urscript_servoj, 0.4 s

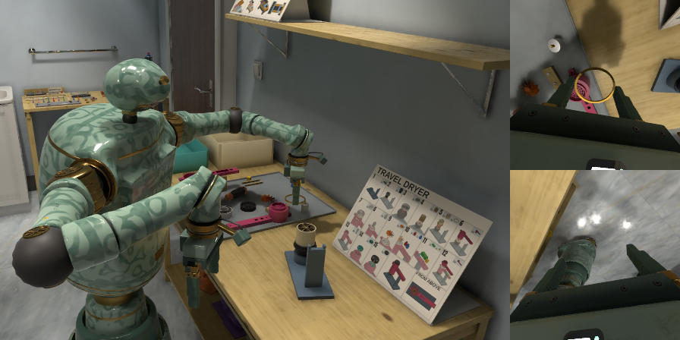R joints 116 69 -92 126 142 -119 97, 397 -300 217, 0 0 -100, 0 -100 0, 110. L joints 86 68 -77 101 120 -110 77, 484 389 113, 0 0 -100, 16 -99 0, 70. Torso joints 272. Base. Camera 664 -1049 792, -20 90 -38, 97 23 3
servoj([2.0231, 1.2088, -1.6137, 2.1927, 2.4812, -2.0856, 1.7008]) # right
rq_move(0) # right
servoj([1.5041, 1.1813, -1.3513, 1.7631, 2.1004, -1.9246, 1.3520]) # left
rq_move(93) # left
set_torso([0.272])
set_base([0.000, 0.000, 0.0000])

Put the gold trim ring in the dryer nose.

servoj([2.0229, 1.2095, -1.6133, 2.1925, 2.4812, -2.0849, 1.6996]) # right
servoj([1.6166, 0.9394, -1.3987, 1.7382, 2.1795, -2.0119, 1.6297]) # left
rq_move(104) # left
set_base([0.000, 0.000, -0.0002])
